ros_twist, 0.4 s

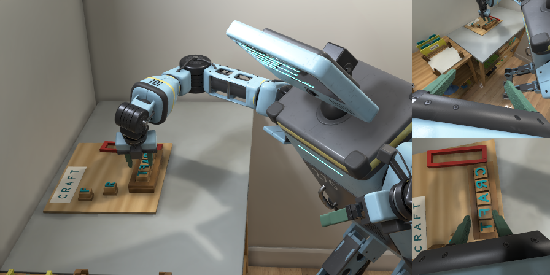R 449 -484 80, -19 -38 -91, -89 45 0, 48. L 352 311 331, 18 -76 -62, -97 -3 -24, 110. Base. Camera 1004 1005 993, -41 -78 -47, -88 48 -4

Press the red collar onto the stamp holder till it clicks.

right_twist: {linear: {x: -0.037, y: -0.140, z: 0.003}, angular: {x: -0.01, y: -0.03, z: 1.00}}
right_gripper: {position: 0.074}
left_twist: {linear: {x: 0.000, y: 0.000, z: 0.000}, angular: {x: 0.00, y: 0.00, z: 0.00}}
left_gripper: {position: 0.110}
cmd_vel: {linear: {x: 0.000, y: 0.000}, angular: {z: 0.000}}
